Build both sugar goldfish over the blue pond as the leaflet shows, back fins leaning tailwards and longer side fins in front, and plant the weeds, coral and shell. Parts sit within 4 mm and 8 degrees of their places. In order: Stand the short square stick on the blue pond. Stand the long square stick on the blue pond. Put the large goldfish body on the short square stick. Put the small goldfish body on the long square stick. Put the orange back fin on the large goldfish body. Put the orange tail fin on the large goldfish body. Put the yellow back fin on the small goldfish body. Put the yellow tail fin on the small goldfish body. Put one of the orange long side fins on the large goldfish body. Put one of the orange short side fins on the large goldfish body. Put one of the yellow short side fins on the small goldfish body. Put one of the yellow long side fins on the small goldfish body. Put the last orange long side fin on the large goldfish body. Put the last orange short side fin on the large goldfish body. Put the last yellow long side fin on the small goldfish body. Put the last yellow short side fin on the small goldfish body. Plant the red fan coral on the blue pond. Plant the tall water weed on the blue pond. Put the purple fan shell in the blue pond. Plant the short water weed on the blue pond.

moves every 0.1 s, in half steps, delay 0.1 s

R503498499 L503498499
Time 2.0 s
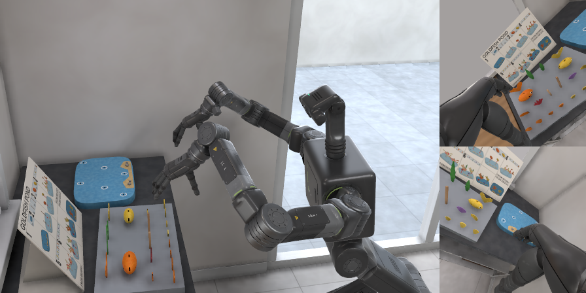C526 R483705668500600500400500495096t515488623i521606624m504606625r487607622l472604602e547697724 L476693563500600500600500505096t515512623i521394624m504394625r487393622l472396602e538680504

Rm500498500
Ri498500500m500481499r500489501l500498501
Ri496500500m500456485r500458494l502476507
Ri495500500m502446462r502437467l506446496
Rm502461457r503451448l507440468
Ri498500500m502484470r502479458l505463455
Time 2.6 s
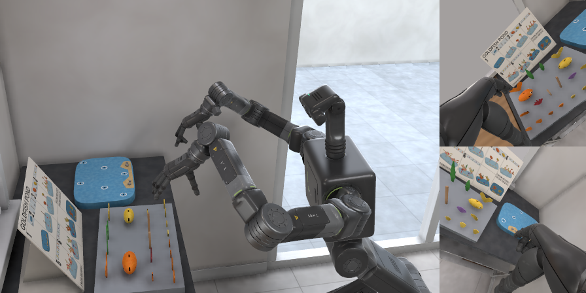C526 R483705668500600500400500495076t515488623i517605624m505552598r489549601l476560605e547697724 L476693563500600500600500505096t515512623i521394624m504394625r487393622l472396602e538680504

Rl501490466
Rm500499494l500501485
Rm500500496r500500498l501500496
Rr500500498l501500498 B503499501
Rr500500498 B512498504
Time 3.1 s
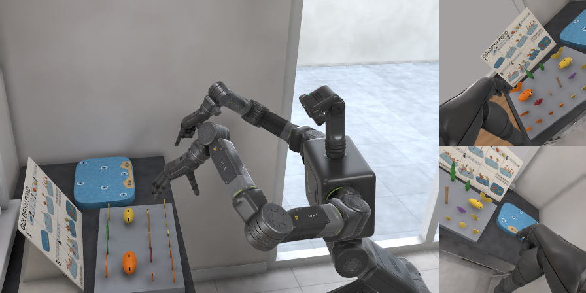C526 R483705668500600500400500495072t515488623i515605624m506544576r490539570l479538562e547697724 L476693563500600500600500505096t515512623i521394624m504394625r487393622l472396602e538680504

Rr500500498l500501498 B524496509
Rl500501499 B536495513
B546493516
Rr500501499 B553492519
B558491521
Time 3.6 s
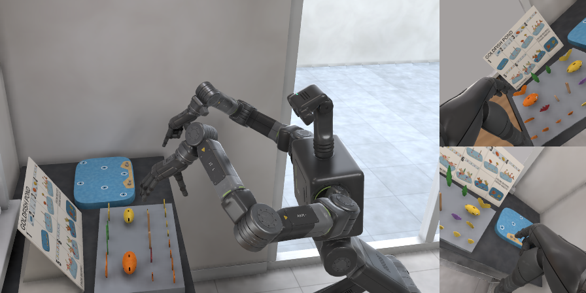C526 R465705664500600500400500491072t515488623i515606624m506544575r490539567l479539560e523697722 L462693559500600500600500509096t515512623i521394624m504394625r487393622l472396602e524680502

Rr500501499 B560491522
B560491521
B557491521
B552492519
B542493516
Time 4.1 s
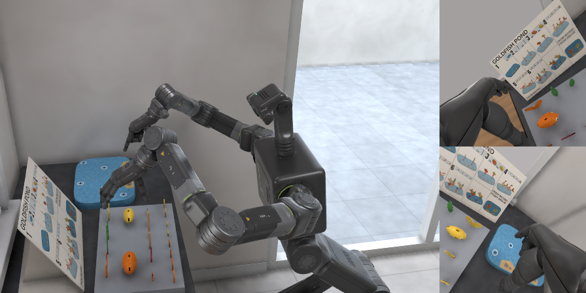C526 R433706656500600500401500484072t515488623i515606624m506544575r490540566l479539560e491697719 L437693551500600500599500516096t515512623i521394624m504394625r487393622l472396602e506680499

B532495511
B521496507
hold
hold
hold
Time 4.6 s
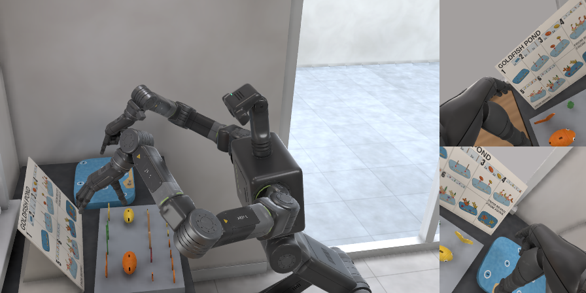C526 R416706651501600500402501480072t515488623i515606624m506544575r490540566l479539560e472697716 L424693546501600500598499520096t515512623i521394624m504394625r487393622l472396602e495680497

hold
hold
hold
hold
hold
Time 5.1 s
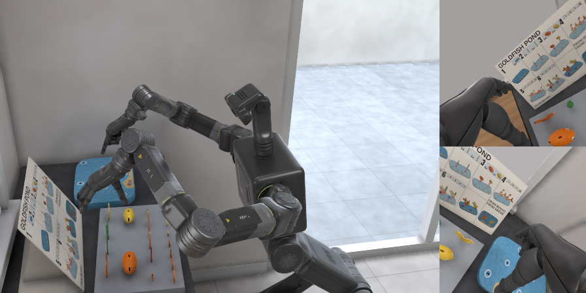C526 R416706651501600500402501480072t515488623i515606624m506544575r490540566l479539560e472697716 L425693546500600500598500520096t515512623i521394624m504394625r487393622l472396602e495680497

hold
hold
hold
R492500504501502498500 L512494485
R483506513501504498500 L524488468
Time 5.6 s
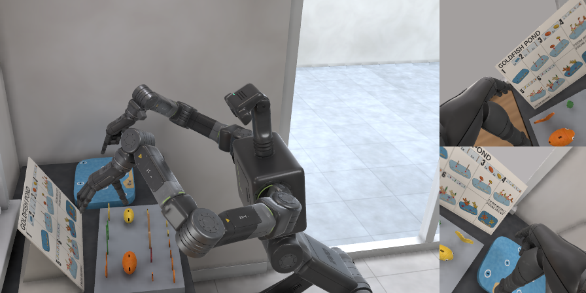C526 R417705651500600500402500480072t515488623i515606624m506544575r490540566l479539560e472697716 L425693546500600500598500520096t515512623i521394624m504394625r487393622l472396602e495680497

R463524527500508494500 L544476441
R446542540501512492500 L557470420
R428560549500516489500 L568464403
R423566552501516490500 L572464398
R420568555501518490500 L572462396e577502448
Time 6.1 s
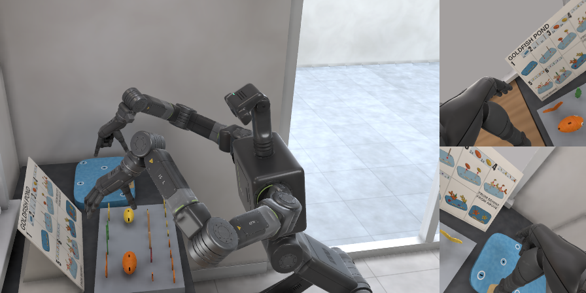C526 R407713658506600500401506487072t515488623i515606624m506544575r490540566l479539560e472700716 L435688532500600500598500520096t515512623i521394624m504394625r487393622l472396602e505681487

R421568557502518488500 L574462397e578502453
R421566557500518489500 L572462398e576506459
R419568557500516489500 L573460398e571506465
R419568557501516490500 L570464402e569504471
R421568555501516490500 L566466408e561506477
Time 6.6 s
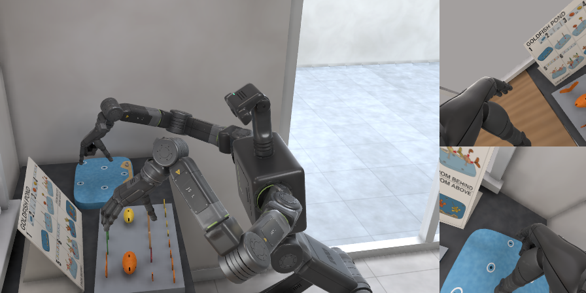C526 R388729671516599498401516502072t515488623i515606624m506544575r490540566l479539560e468704711 L452680508500600500598500520096t515512623i521394624m504394625r487393622l472396602e523682476

R427566553501516490500 L553474427
R436564545501516492500 L537480449
R458556530 L519488475
R480544514
R497524503
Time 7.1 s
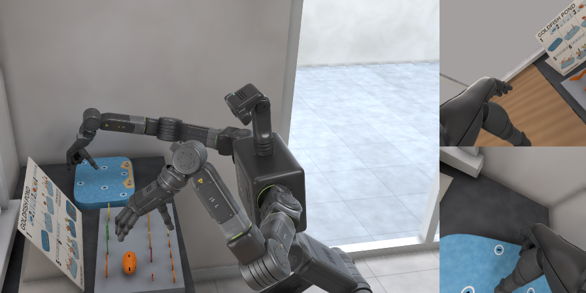C526 R371747682525597496404525513072t515488623i515606624m506544575r490540566l479539560e459706697 L462674492500600500598500520096t515512623i521394624m504394625r487393622l472396602e533683473

R502508501
hold
R502496501
hold
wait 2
R504494499 L504496501
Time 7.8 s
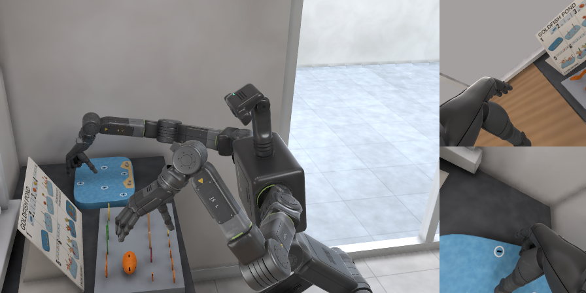C526 R371749683524597497404524513072t515488623i515606624m506544575r490540566l479539560e459707697 L462674492500600500598500520096t515512623i521394624m504394625r487393622l472396602e533683473

hold
hold
hold
R503508503
R503518503501502498500
R505530504
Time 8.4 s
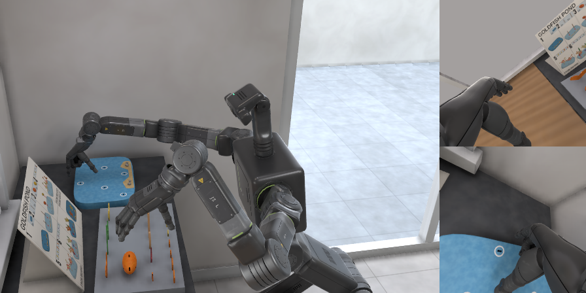C526 R371749683524597497404524513072t515488623i515606624m506544575r490540566l479539560e459707698 L463674492500600500598500520096t515512623i521394624m504394625r487393622l472396602e533683473

R504534501
R504536501
R504528501
R509514503
R520504505
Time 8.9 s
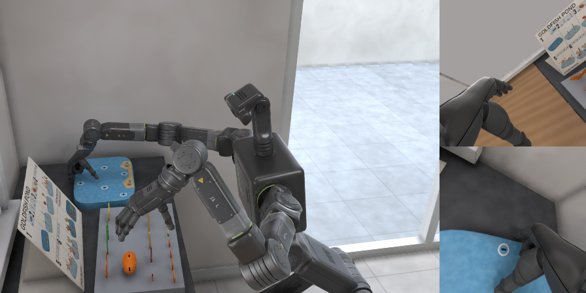C526 R372757683525597497404525514072t515488623i515606624m506544575r490540566l479539560e460710698 L463674492500600500598500520096t515512623i521394624m504394625r487393622l472396602e533683473

R533498507
R544498507
R552498510
R559498512i498492503
R563498513i497485506
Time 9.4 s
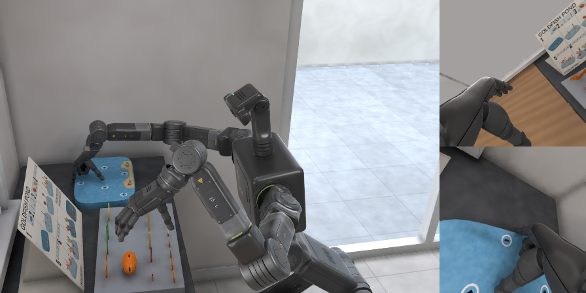C526 R379757684523597497404524514079t515488623i519620617m506544575r490540566l479539560e467712709 L462674492501600500598499520096t515512623i521394624m504394625r487393622l472396602e533683473

R569498515i496477510
R571496516i496472512
R568496517i495468512
R563498513i495467511
R559500514i495466510
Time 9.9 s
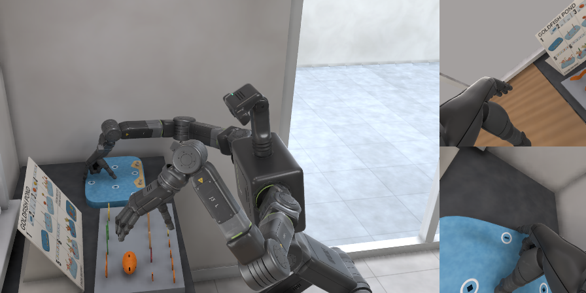C526 R391757687523597497404524513078t515488623i520618619m506544575r490540566l479539560e477712719 L463674492500600500598500520096t515512623i521394624m504394625r487393622l472396602e533683473

R551498511i495465510
R544498509i495466509
R530490506i495469507
R518480504i495472506
R506464502
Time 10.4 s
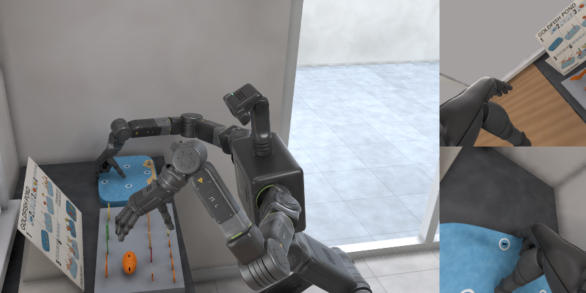C526 R398757688523597497404524513071t515488623i516604624m506544575r490540566l479539560e481712723 L462674492500600500598500520096t515512623i521394624m504394625r487393622l472396602e533683473

R499450502i497483502
R496448501i498487502
R494462498i500506499
Ri501519497
R496492499i502518496
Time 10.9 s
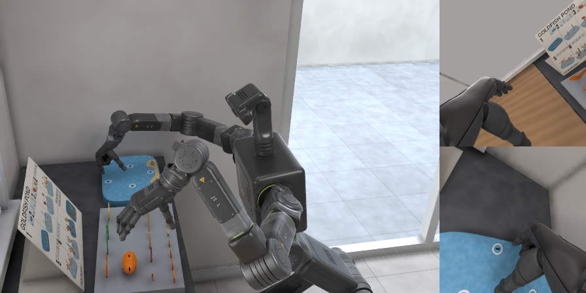C526 R399748689524597497404524514062t515488623i513587628m506544574r490540566l479539560e480709722 L463674492500600500598500520096t515512623i521394624m504394625r487393622l472396602e533683473

Ri502513497
hold
hold
R504492501 L506492500
R502480501e503488499 L506480500499500502500e490494503
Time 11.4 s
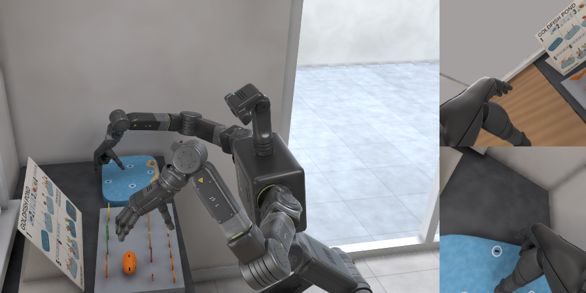C526 R398747688524597497404525514072t515488623i515605624m506544574r490540566l479539560e479709722 L463674492500600500598500520096t515512623i521394624m504394625r487393622l472396602e533683473

R502460501499500502500e504472495 L506462502e483484507
R502444501e505456491 L506446502e480470510
R504436499e505448491 L506436502e480458514
R504444499e503450491 L504442499e485460512
R502448501e503450491 L500450500500500500500e488460511
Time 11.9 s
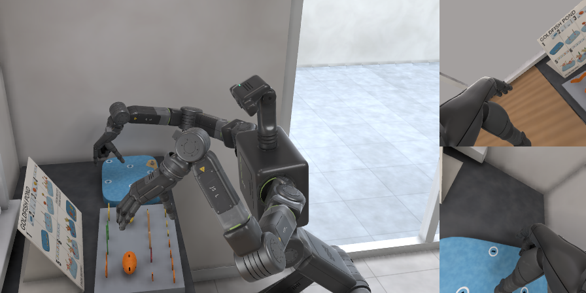C526 R398736688524597496404524514072t515488623i515605624m506544574r490540566l479539560e480699720 L464663492499600500598501520096t515512623i521394624m504394625r487393622l472396602e529676475

R500452500e503450491 L498454499e492460510
R500450500e503446492 L500450500e495458509
R503454499e503450492 L502452501e492460510
R503454499e503452492 L502454501e490462509
R500456500e503450492 L500456500e492462510
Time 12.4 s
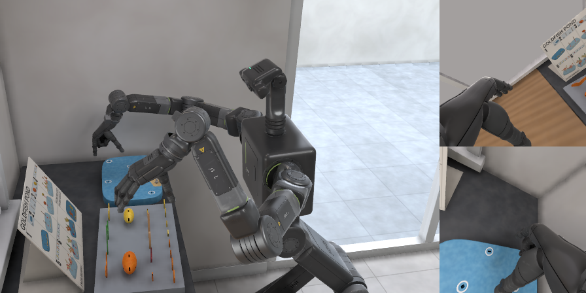C526 R398725688524597496404524514072t515488623i515605624m506544574r490540566l479539560e481687718 L463652492499600500598501520096t515512623i521394624m504394625r487393622l472396602e527666478

R500466500e503452492 L498464499e501464504
R502482501501500498500e500470494 L498480499501500498500e504476501
Re501486498
R502500501
hold
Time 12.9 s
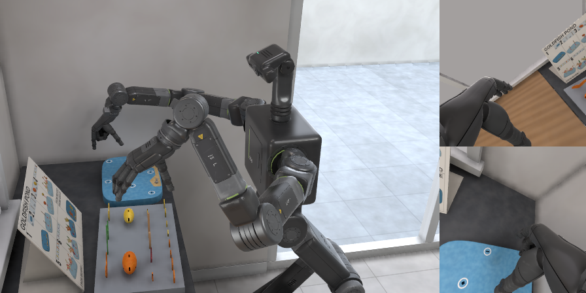C526 R398720688525597497404525514072t515488623i515605624m506544574r490540566l479539560e481681717 L463647492500600500598500520096t515512623i521394624m504394625r487393622l472396602e527662478

hold
hold
hold
L503498499
hold
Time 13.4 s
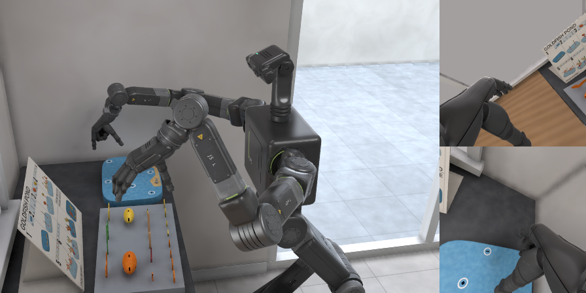C526 R398720688525597497404525514072t515488623i515605624m506544574r490540566l479539560e481681717 L463646492500600500598500520096t515512623i521394624m504394625r487393622l472396602e527661478

hold
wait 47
R507488492t500509501i500491501
R514478477499498502500t500514501i500486501
R529476447500496506500t500515501i500485501
R543482418500494506500t500512500i500487500
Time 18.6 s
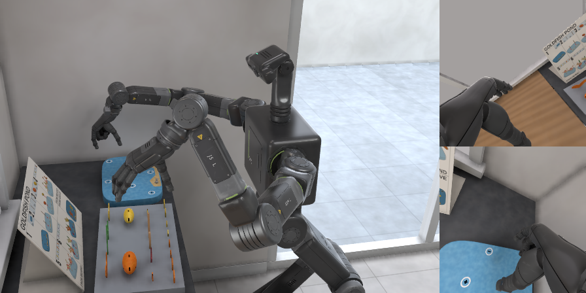C526 R399718686524597497404524514054t515499624i515593625m506544574r490540566l479539560e481680717 L463646492500600500598500520096t515512623i521394624m504394625r487393622l472396602e527661478

R556488394501494509500t500513500i500487500
R561488386499492508500t500513500i500488500
R562490384499492508500t500512500i500488500
R561490386499492508500t500510500i500488500
R562492384499492508500t500509500i500490500
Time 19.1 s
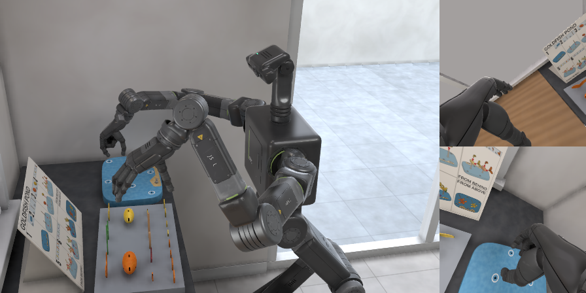C526 R412715661517599498402517508025t515518624i515573625m506544574r490540566l479539560e481681717 L463646492500600500598500520096t515512623i521394624m504394625r487393622l472396602e527661478

R562494384499492508500t500509500i500495500
R561496386499492508500t500503499i500495499
R561498386499492508500t501515496i502482495m500500498r500500498l500500498
R561502386499492508500t500500499i500499500m500500499r500500499l500500499
R561508386501492509500t501512497i501492497m500500499r500500499l500500499
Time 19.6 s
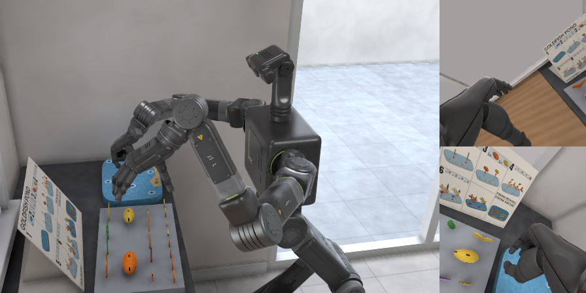C526 R427715630509600499400509501002t516533622i516556623m506544573r490540565l479539558e471684704 L463647492500600500598500520096t515512623i521394624m504394625r487393622l472396602e527661478

R560518388501492509500t499495502i498509502m500500501r500500501l500500501
R560528389499492508500i499507502
R556540393499492508500e469518413
R558548395499492508500e472512410
R554554400499492508500e476500411
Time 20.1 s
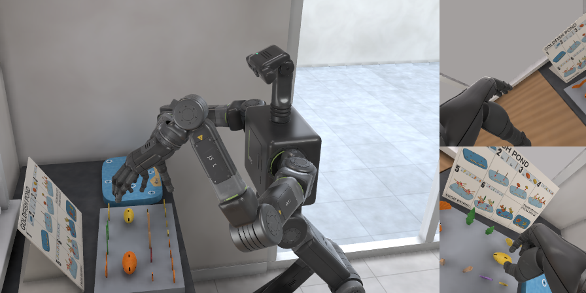C526 R439721606502600500400502495010t515529624i515564625m506544574r490540566l478539559e464687688 L463647492500600500598500520096t515512623i521394624m504394625r487393622l472396602e527661478

R552560404499492508500e480496411
R549564409499492508500e485490410
R545564420499494508500e492502415
R531554447500496506500
R518546472
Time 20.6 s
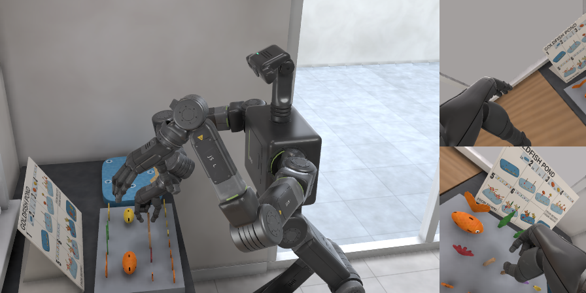C526 R451737583495600500401495489011t515528624i515565625m506544574r490540566l478539559e460688663 L463647492500600500598500520096t515512623i521394624m504394625r487393622l472396602e527661478

R505524493499498502500
R502510501
hold
hold
hold
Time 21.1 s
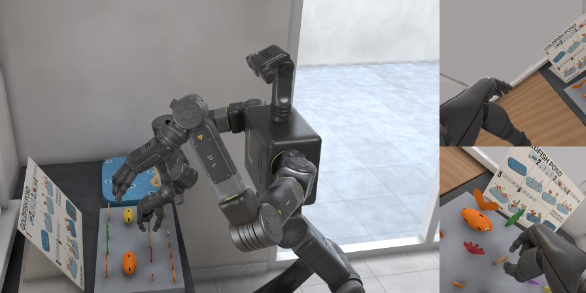C526 R451741582494600500401494488011t515528624i515565625m506544574r490540566l478539559e460690662 L463646492500600500598500520096t515512623i521394624m504394625r487393622l472396602e527661478

hold
hold
R501498504
hold
hold
hold
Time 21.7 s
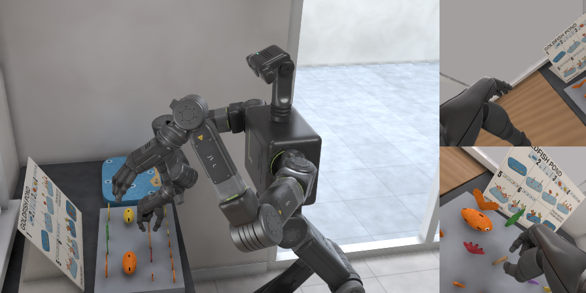C526 R451741582495600500401495488011t515528624i515565625m506544574r490540566l478539559e460690662 L463647492500600500598500520096t515512623i521394624m504394625r487393622l472396602e527661478

R502512501498500499500t500504500i500497500
R503524499t501506499i501495499
R502530501t502519494i503483494m500500498r500500498l501500498
R502522501t500503499i500497499m500499500r500500499l501500500
R501512503t501511496i501490496m500500498r500500498l500500499
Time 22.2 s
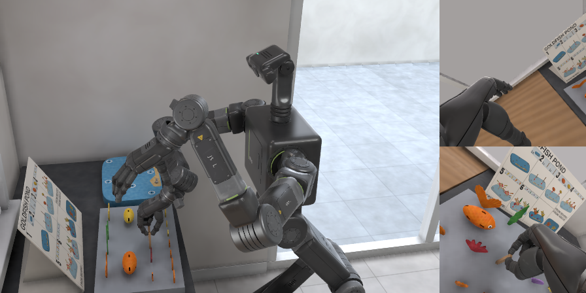C526 R451746582495600499401495488000t515538622i517556623m506544573r490540565l479539558e460692662 L463647492500600500598500520096t515512623i521394624m504394625r487393622l472396602e527661478

Rt502519492i503481491m500500497r500500497l500500497
Rt503521491i504479490m500500497
Rt503518493i503482492m500500497r500500497
Rt503515494i502485494m500500497r500500497l501501498
Rt502511496i501489496m500500497l501501498
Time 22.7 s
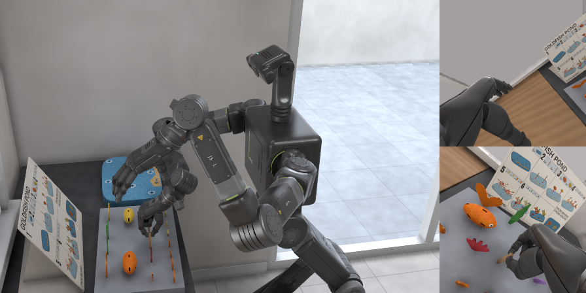C526 R452746582495600499401495488000t515539622i517555623m506544569r490540561l479540555e461692662 L463647492500600500598500520096t515512623i521394624m504394625r487393622l472396602e527661478

Rt502509497i501491497m500500497r500501497l500501498
Rt501508497i501492497m500500497l500500498
R499494502501502498500t501507498i501493497m500500497r500501498l500501498
R499486502t501506498m500500497r500501498
R499472502t501508498i501493498m500501498l500501499
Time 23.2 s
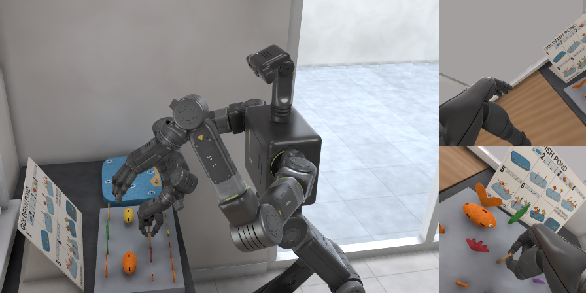C526 R451746582496600499401496489000t515538623i516555623m506544564r490541557l479541552e460692662 L463647492500600500598500520096t515512623i521394624m504394625r487393622l472396602e527661478

R502458501t502508498m500501498r499501499l500501499
R501448503r499501499
R501444503
R501444503
R501442503r500501499e492452497
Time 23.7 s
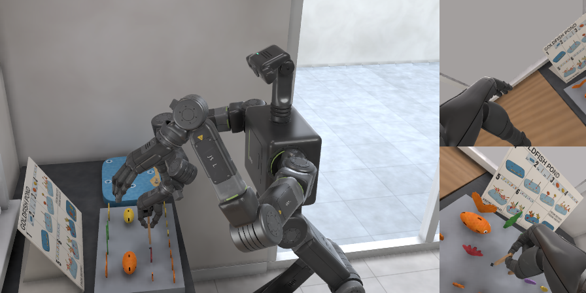C526 R451735582496600499401496489000t515538623i516556624m506545562r490542556l478542551e459686662 L463647492500600500598500520096t515512623i521394624m504394625r487393622l472396602e527661478

R501442503e492446497
R500434506500502500500t501507498
R497424514500504500500
R489420537500510500500e499430527
R481422566500520500500e503412546
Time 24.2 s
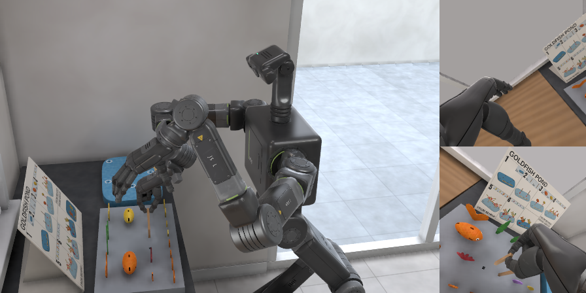C526 R450719584496600500400496492000t515538623i516555624m506545562r490543556l478542551e458673664 L463647492500600500598500520096t515512623i521394624m504394625r487393622l472396602e527661478

R474436593500526500500e510418569
R471454608500530500500e515448586
R468472616500528500500
R467486620500528500500
R467494618501528498500
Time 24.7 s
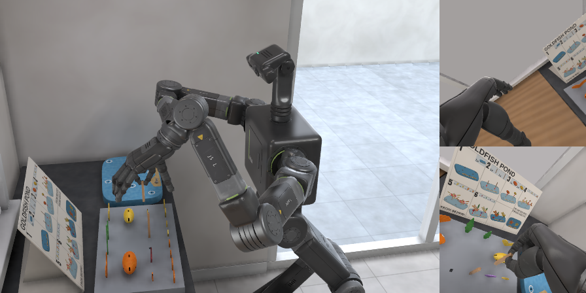C526 R443709609495600500401495514000t515538623i516555624m506545562r490543556l478542551e462662684 L463647492500600500598500520096t515512623i521394624m504394625r487393622l472396602e527661478

R466496617500528500500
R466498617502526501500
R467500618502526501500
R469498619502526501500
R467498618500528500500
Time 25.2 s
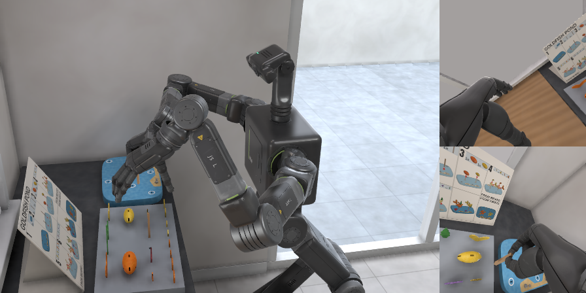C526 R435709633496600501406496534000t515538623i516555624m506545562r490543556l478542551e469663701 L463647492500600500598500520096t515512623i521394624m504394625r487393622l472396602e527661478

R467502618500528500500
R466510617500528500500
R469524614502530501500
R471540608502530501500
R473560595502532501500
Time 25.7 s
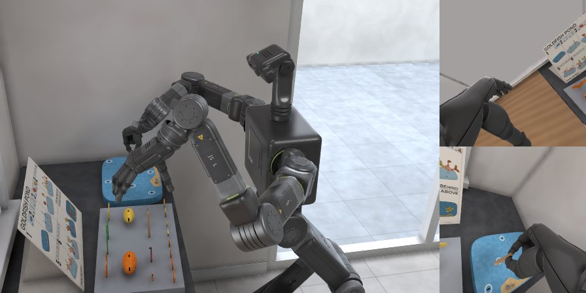C526 R427712661497600502416496555000t515538623i516555624m506545562r490543556l478542551e481666718 L463646492500600500598500520096t515512623i521394624m504394625r487393622l472396602e527661478

R479580579500530500500
R484590558500526500500
R490590541502520501500 L502498501
R494576523501512503500
R499558508499506502500
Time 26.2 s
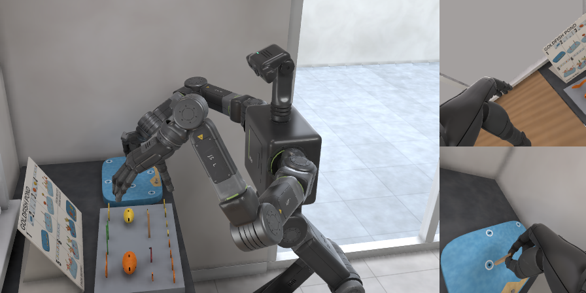C526 R423733677497600504430496572000t515538623i516555624m506545562r490543556l478542551e485674722 L463646492500600500598500520096t515512623i521394624m504394625r487393622l472396602e527661478

R501534503
R503516499
hold
hold
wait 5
R502498501499500502500
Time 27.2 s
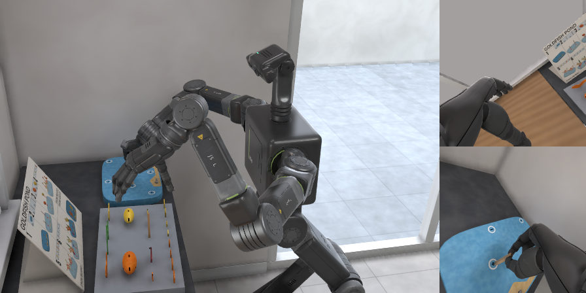C526 R423738677497600503431496572000t515538623i516555624m506545562r490543556l478542551e485676722 L463646492500600500598500520096t515512623i521394624m504394625r487393622l472396602e527661478

R504502501496498505500
R506506502494498506500
R504506501
R501506503
R500506500
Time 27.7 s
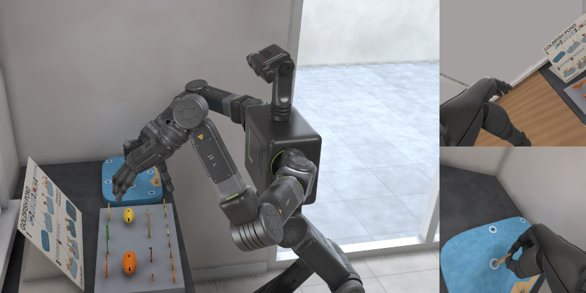C526 R423739677494600500430496572000t515538623i516555624m506545562r490543556l478542551e487676723 L463646492500600500598500520096t515512623i521394624m504394625r487393622l472396602e527661478

R502508501
R502506501
R502508501
R502508501t500508498
R502510501
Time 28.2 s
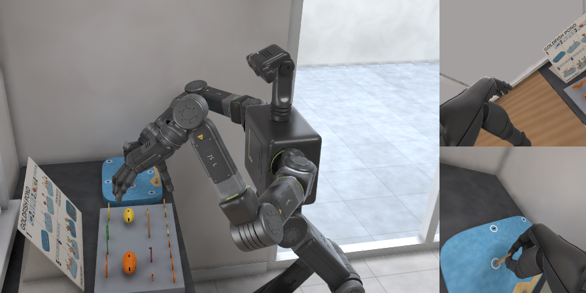C526 R423742677494600500430496572000t515538623i516555624m506545562r490543556l478542551e487677723 L463646492500600500598500520096t515512623i521394624m504394625r487393622l472396602e527661478

R502510501
R502512501i502491497
R502510501e498498499
R502510501e498498499
R502510501e498498499
